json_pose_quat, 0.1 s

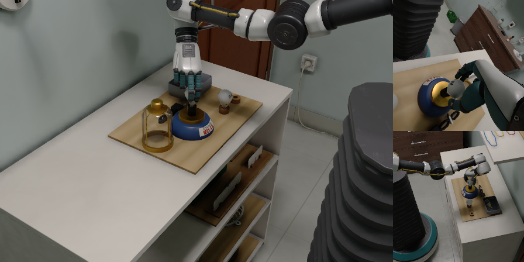R 528 -312 132, 0 0 -100, -28 96 0, 50, tips 15 14 124, 23 79 126, 6 79 125, -10 40 66, -22 39 60. Base. Camera 326 796 803, 13 -80 -58, -98 -19 3
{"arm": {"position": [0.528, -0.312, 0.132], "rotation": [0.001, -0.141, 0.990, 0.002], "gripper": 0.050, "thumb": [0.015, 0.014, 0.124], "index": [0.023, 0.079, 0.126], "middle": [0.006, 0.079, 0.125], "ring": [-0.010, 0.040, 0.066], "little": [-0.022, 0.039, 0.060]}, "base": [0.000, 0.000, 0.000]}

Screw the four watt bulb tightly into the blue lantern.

{"arm": {"gripper": 0.042, "thumb": [0.015, 0.019, 0.124], "index": [0.023, 0.074, 0.126], "middle": [0.006, 0.074, 0.125], "ring": [-0.010, 0.040, 0.065], "little": [-0.021, 0.039, 0.059]}}
